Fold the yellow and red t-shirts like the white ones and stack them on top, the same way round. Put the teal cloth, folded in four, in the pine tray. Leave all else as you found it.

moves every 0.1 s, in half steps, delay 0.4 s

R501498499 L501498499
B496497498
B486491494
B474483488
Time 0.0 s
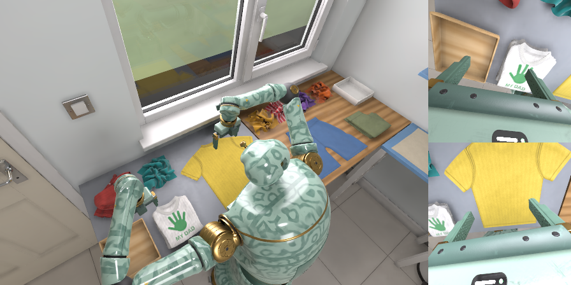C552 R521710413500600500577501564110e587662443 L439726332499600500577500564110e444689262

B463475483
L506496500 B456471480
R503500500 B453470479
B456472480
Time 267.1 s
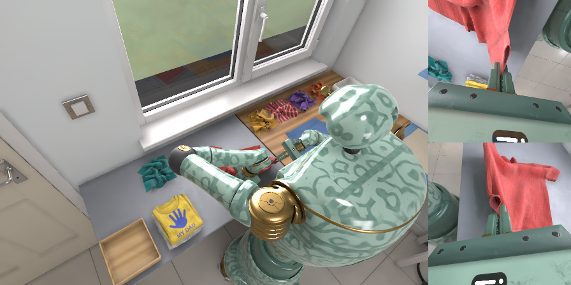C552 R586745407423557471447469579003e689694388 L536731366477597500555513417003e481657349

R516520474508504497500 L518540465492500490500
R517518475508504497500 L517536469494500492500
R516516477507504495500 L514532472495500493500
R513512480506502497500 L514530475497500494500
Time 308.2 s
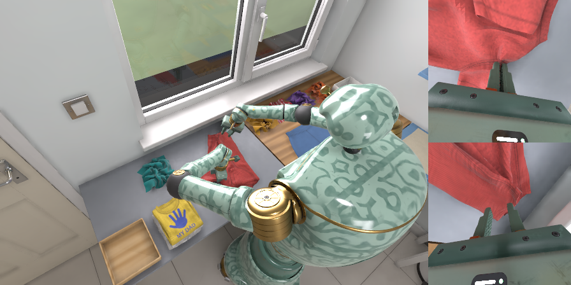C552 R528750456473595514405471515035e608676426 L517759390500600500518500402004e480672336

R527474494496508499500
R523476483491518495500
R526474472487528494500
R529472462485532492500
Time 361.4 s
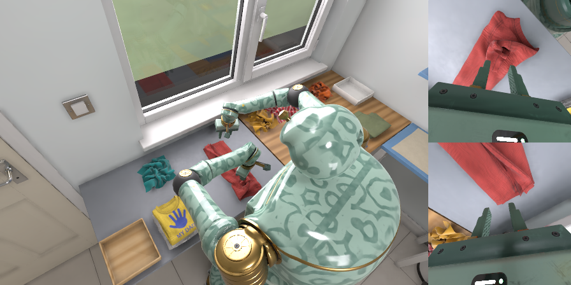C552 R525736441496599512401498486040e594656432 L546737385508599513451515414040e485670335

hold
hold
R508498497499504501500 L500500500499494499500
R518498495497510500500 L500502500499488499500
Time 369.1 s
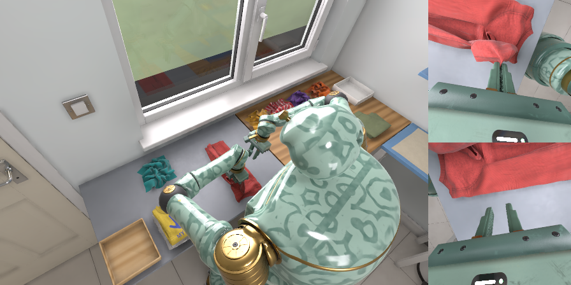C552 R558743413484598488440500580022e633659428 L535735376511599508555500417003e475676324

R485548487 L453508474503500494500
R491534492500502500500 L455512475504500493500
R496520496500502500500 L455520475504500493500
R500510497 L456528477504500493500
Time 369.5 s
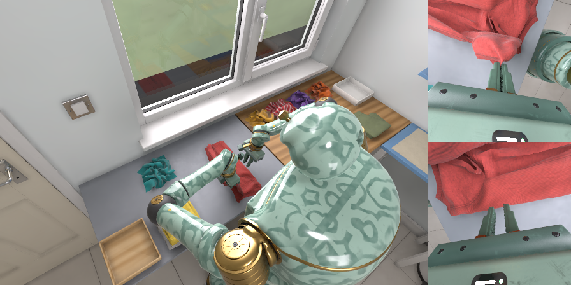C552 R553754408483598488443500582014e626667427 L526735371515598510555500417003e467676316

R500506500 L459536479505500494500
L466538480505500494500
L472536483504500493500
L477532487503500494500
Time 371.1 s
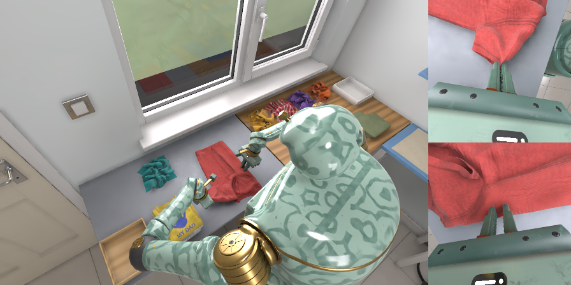C552 R551761406483598488444500583014e622672425 L505754360529594519555500417003e458683287

R501502499 L499500499497500506500
R501504499 L496502499495500512500
R500504500 L494502497490498517500
R500504500 L490504496485498522500
L487506494485500522500
L485506492487500520500
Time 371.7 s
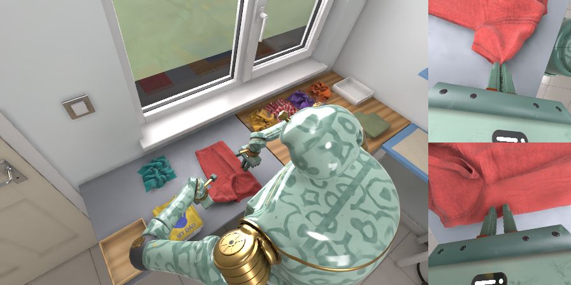C552 R551761406483598488444500583014e622673425 L505755360526595518555500417003e458683287

L483506490488500519500
L477504490490500517500
L480504490492500515500
L483502492493500510500
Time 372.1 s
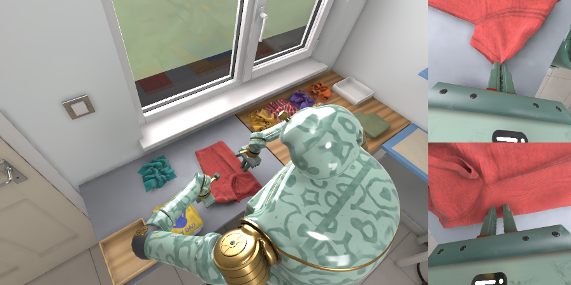C552 R551762406483598488444500583014e622673425 L503756359513599508556500417003e459682294

L490502493
hold
hold
hold
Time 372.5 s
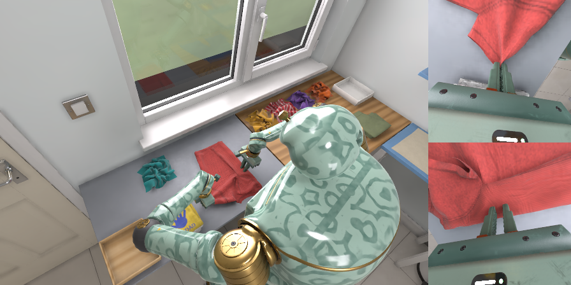C552 R551762406483598488444500583014e622673425 L499757357501600502556501417003e459680298

hold
R500486503501500501503
R502472504501498501506e506480508
R500460506500496500500
R499456507500494500500
R495462509501490499500
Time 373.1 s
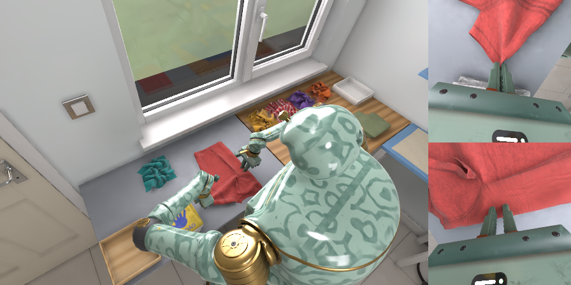C552 R551762406483598488444500583014e622673425 L498757356500600500556500417003e459679299

R492470509504484496500
R486474509505480494500
R481474512507476493504
R472474513508474491500
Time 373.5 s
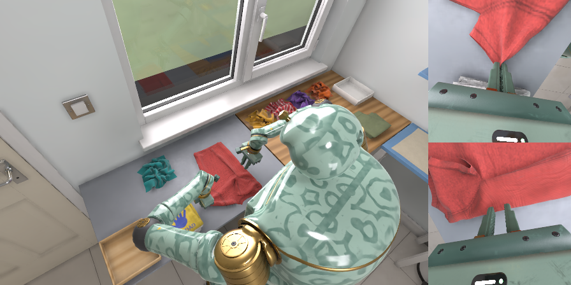C552 R551755408483598488442499582020e623668427 L498757356500600500556500417003e459679299

R465476514508472491500
R458476516508470491500
R453478516508468491503
R447478517508468491500
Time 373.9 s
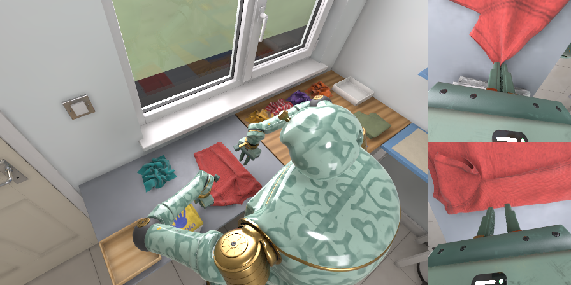C552 R548749410488599490432499573024e619665429 L498757356500600500556500417003e459679299

R443482518509468490500
R440484518511466491500
R439488517511466491503
R443490516510466492500
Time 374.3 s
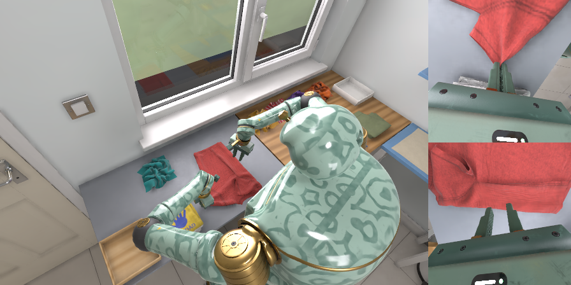C552 R540744413495600494417500556027e607662431 L498757356500600500556500417003e459679299

R444494517510466492500
R446498515511466494500
R448500515513466498500
R450504514514464499500
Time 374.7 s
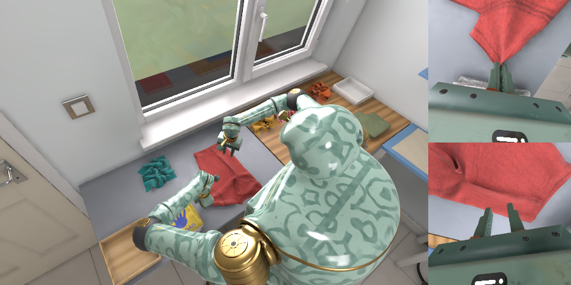C552 R527741417503600501406502535030e591659430 L498757356500600500556500417003e459679299

R450508514513464501500
R451512512511466499500
R451514512511468499500
R452516511511470499500
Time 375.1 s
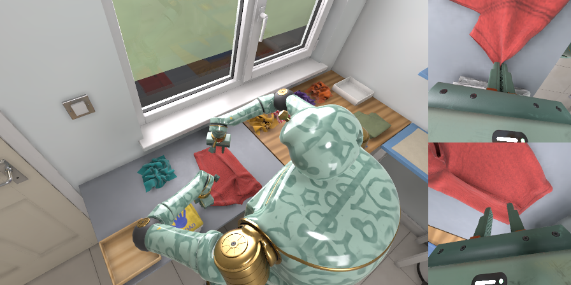C552 R516741420506599510401505511030e577657426 L498757356500600500556500417003e459679299

R455516511511470499500
R459518509511472499500
R461520508510474501500
R463522505507476501500
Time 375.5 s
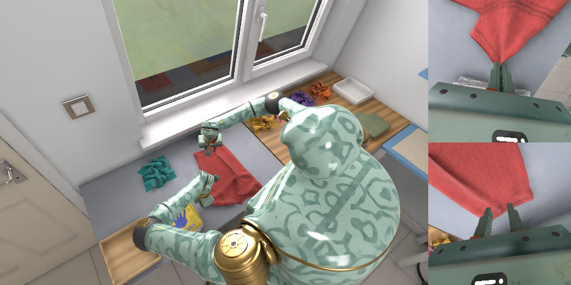C552 R505743423503598519401506486030e568658421 L498757356500600500556500417003e459679299

R466520504507478501500
R471518506507480501500
R475518504507482501500
R479516502506484500500
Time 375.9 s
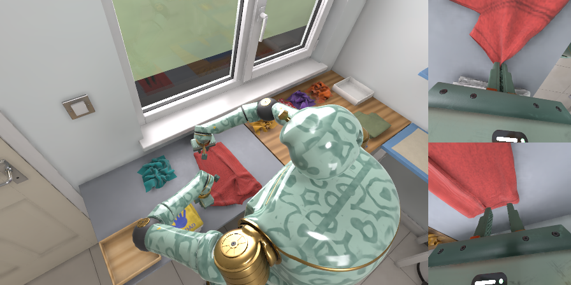C552 R496747425499596527406508466030e560661414 L498757356500600500556500417003e459679299

R483512501506488500500
R490506502
hold
hold
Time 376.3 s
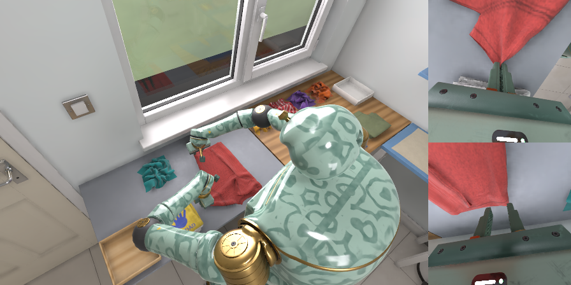C552 R489751426495595531412510453030e555664408 L498757356500600500556500417003e459679299

hold
R501508499500500500503
R503520497
R504528496499498501500
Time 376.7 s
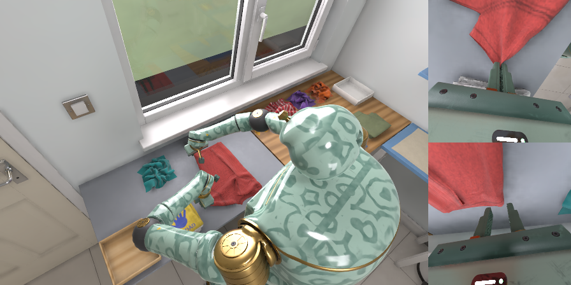C552 R487753426493594533415512449030e553666405 L498757356500600500556500417003e459679299

R504532496
R506530497
R504524498
R503512500500500500500
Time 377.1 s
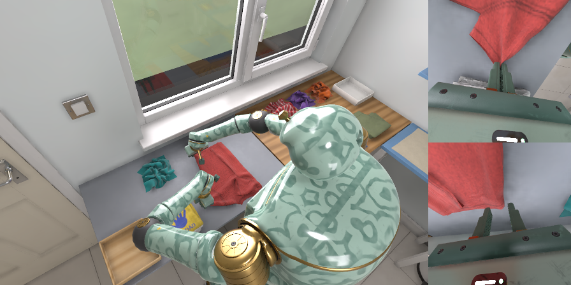C552 R487756426493594533415512449033e553667404 L498757356500600500556500417003e459679299

hold
hold
hold
hold
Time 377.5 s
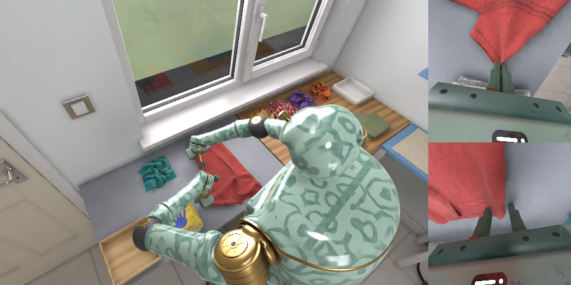C552 R488761426493594532415511448033e553671401 L498757356500600500556500417003e459679299

hold
R500500500
R500502500
R500504500
R499504501
R500506503
R500504503500500500497
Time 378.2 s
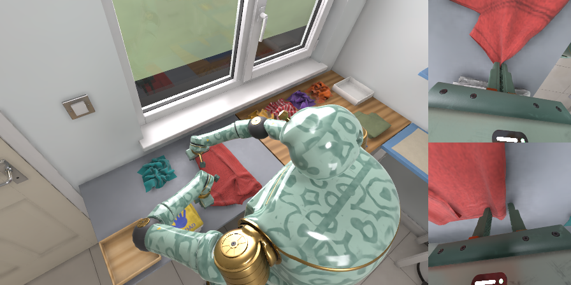C552 R488762426493594532415511448033e553672401 L498757356500600500556500417003e459679299

R503504503
R504502504501500499496
R506502505
R506502505501502499496
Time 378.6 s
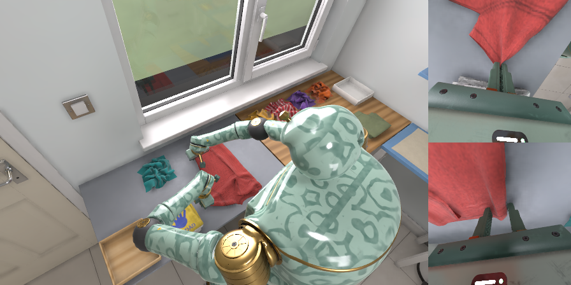C552 R488762426492594532415511448032e553672400 L498757356500600501556500417003e459679299

R507502507
R507502507500502500496
hold
R506502505501500499496
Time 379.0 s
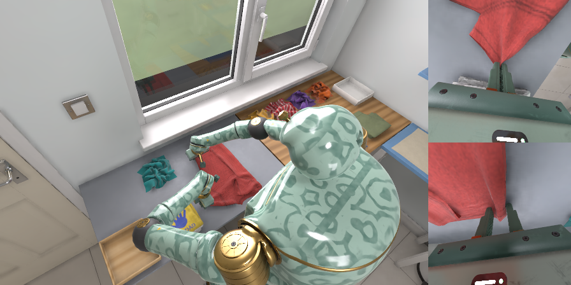C552 R488762426492595532416511447023e553672401 L498757356500600500556500417003e459679299

R507502504
R507502504501500499496
R509504505
R506502505500500500496
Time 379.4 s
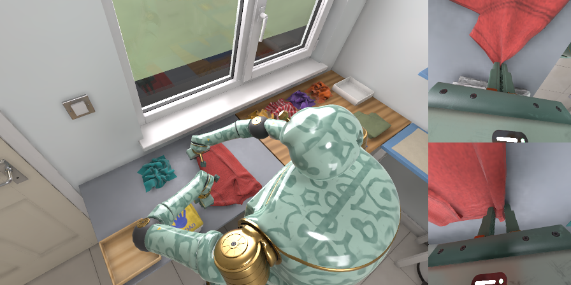C552 R489762427492595531415510448016e554672401 L498757356500600500556500417003e459679299

R509502505
R506504503500500500495
R506504503
R506504503
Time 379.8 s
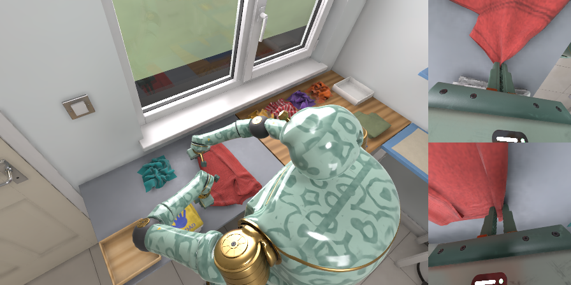C552 R490762427493594532415511448009e554672402 L498757356500600500556500417003e459679299

hold
hold
hold
R503500500 L503490503
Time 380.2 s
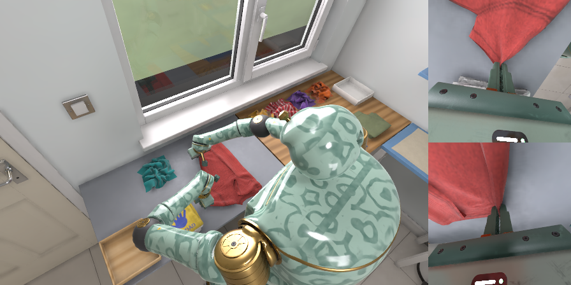C552 R490762428492594532415511448004e555672403 L498757356500600500556500417003e459679299

R503496500 L507482504
R500494500 L512474508
R500490500 L515468508499500501500
R499488499 L517464510
R500486500499500501500 L520462513
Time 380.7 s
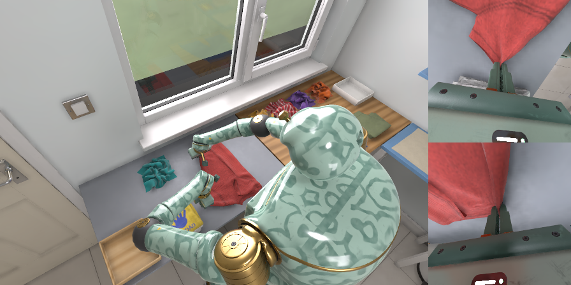C552 R491762428493595532415511448004e555672404 L498757356500600500556500417003e459679299

R499484499499500504500 L525460514
R500484500497498506500 L531460517
R503484500496498507500 L535456521
R503484500495496509500 L539456525
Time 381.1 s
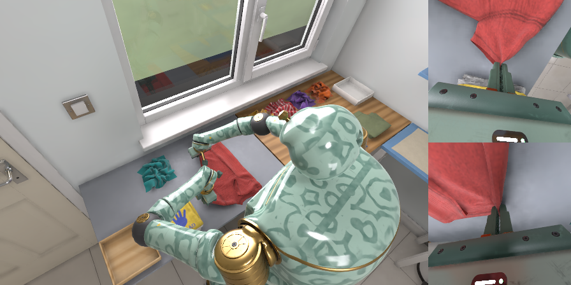C552 R491761428493595532415511448004e556670405 L501750358500600500555500417003e459676302

R503484503495496509500 L544458529
R506488503493496507500 L548462530
R507490504492496512500 L553468534
R509492505491496513500 L557476535
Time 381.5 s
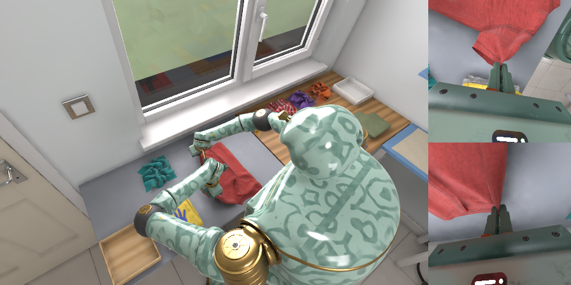C552 R491758428489595530416507447004e559668409 L507742362500600500556500417003e460673308

R512494508491494513500 L561484537
R513494506492494515500 L563488538
R515496508491494516500 L561496537
R512498508490494517500 L561504537
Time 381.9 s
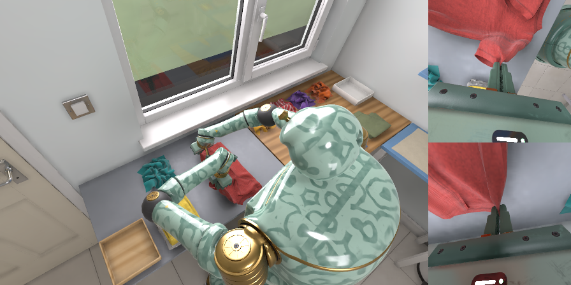C552 R492755429482595525417499444004e564667415 L516734368500600500556500417003e465671318

R513504509490494517500 L561514537
R512506508490494517500 L558522534
R512506508490494517500 L555528531
R512506505490494517500 L550530529
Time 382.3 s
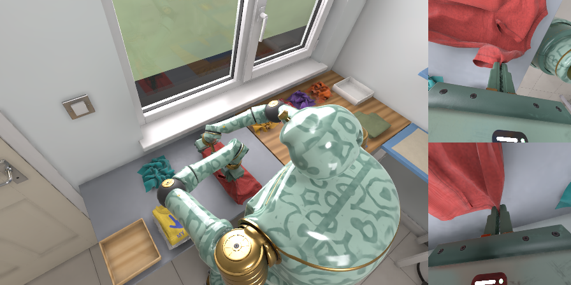C552 R494754430472594518420487441004e573667420 L529732377500600499556499417003e475670328

R510508504489494515500 L544534526503500500500
R510510504489494515500 L538538524
R507508504489494515500 L534540520
R507510504492494515500 L529538516
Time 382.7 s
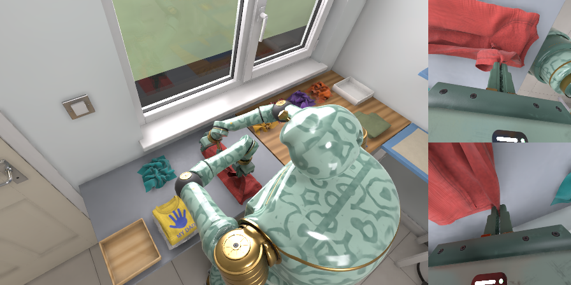C552 R497755432460591509425473440004e581670423 L541736384500600499556499417003e488673336

R506508503494494513500 L523536513
R504508501493496510500 L517534510
R506508503495498509500 L512532508e527502503
R503506503496498507500 L509528505e522496506
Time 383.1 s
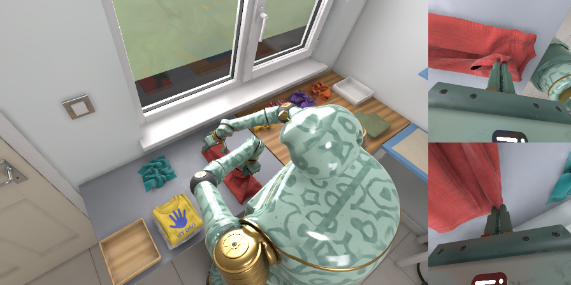C552 R499757433450587500431461439004e588673423 L549744390500600499556500417003e500676338

R501506501497498506500 L507520504e517502502
R500504500496498504500 L504516501e513510495
hold
L501502499
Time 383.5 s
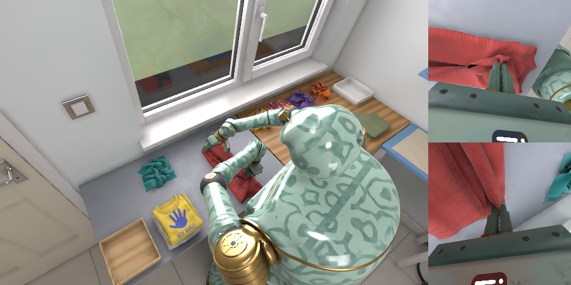C552 R500759434444583495436453439004e591676422 L553751392500600499556500417003e507679339

hold
hold
hold
hold
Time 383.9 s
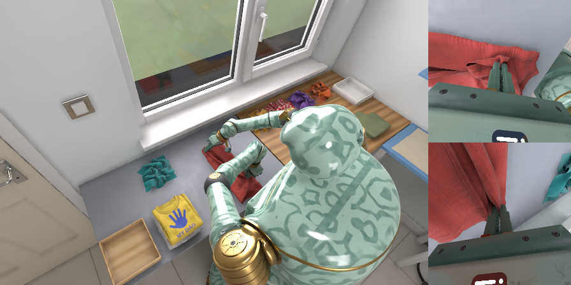C552 R500760434442581492438450440004e591678421 L554755393500600500556500417003e510679339

hold
R500498497
hold
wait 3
R503500500500500500510 L500500500500500500504
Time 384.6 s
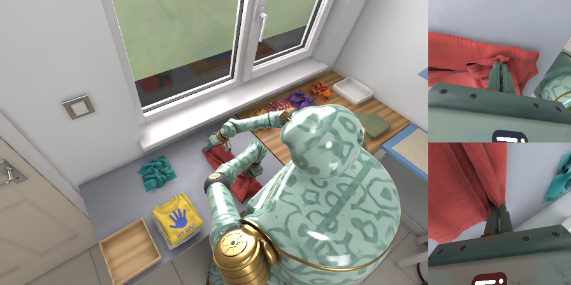C552 R500760434442581492438450440004e591678421 L554755393500600500556500417003e510679339

R504498501500500500506 L500500500500500500506
R506498503 L501502499
R504496504501500501504 L500502497500500500506
R507494504
R507494504500500500514 L499500499500500500507
R509492505
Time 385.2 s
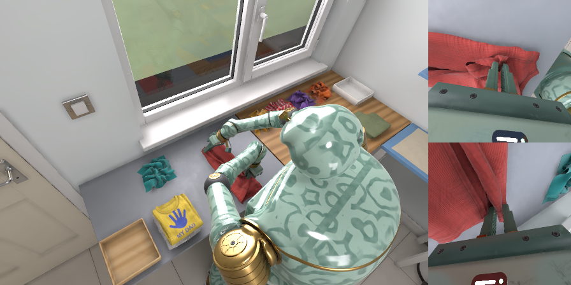C552 R500760434442581492438450440014e592678421 L554755393500600500556500417008e510679339

R510490507 L499498499
R515486508503502497500 L499490499
R517484508503506494500 L497482497501500499503
R519478506502506491500 L497474497503500497500
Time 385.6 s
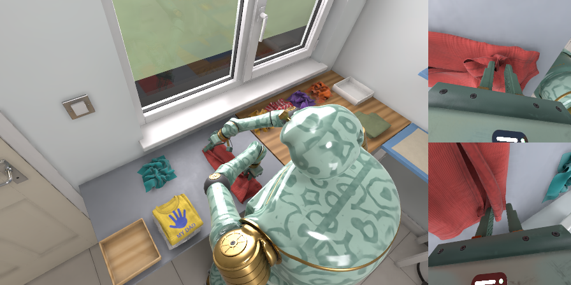C552 R502759435441581493438450439026e593677422 L554755392500600500556500417021e510680338

R522474506502508491504 L496472496504500496500
R524474506499514489500 L494472495
R529476504495522487504 L491478492501500496505
R531472504494528486500 L492480490501500496500
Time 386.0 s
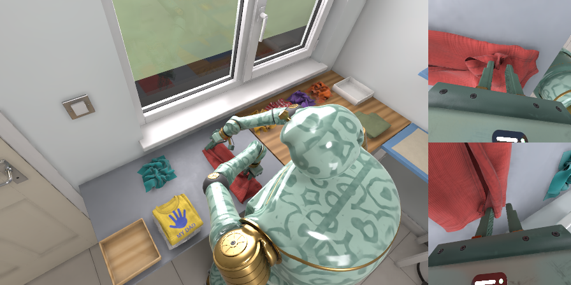C552 R504757437443582495436452440026e596675424 L554753392500600500556500417024e508679338

R537472501492532485500 L489482488501500496500
R540470501491534486500 L489482485503500497500
R544470499489534485504e523470513 L488484484503500497505
R544470496491532483500 L486484482501500496500
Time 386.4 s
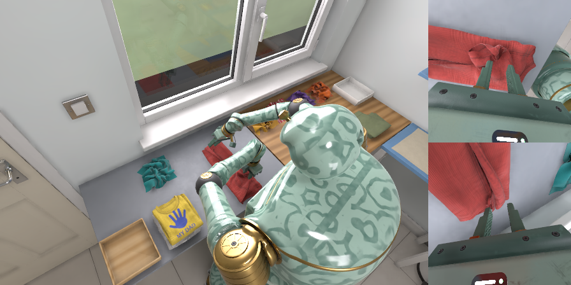C552 R509752438449586500427456447031e600669428 L552748391503600502556500417029e502678338

R546472494491532483500 L486484479501500496500
R548474489491534483500 L486486479501500496500
R546476485491536483504 L488488481503500497505
R546480479491536483500 L486490482503500497500
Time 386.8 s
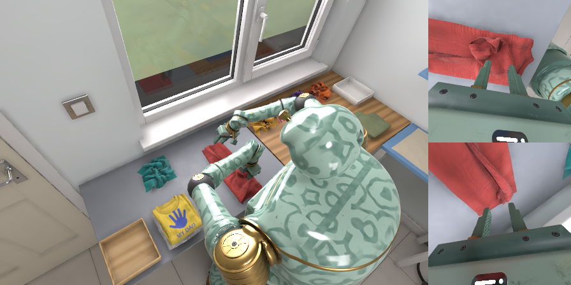C552 R518746438458591505413462469035e605664430 L550744388506600505556501417034e496678336

R543486477489534485500 L486492482501500496500
R538492473488534486500 L488496484501500496500
R534496466487532488500 L489498485501500496503
R532498462488532492500 L491500486
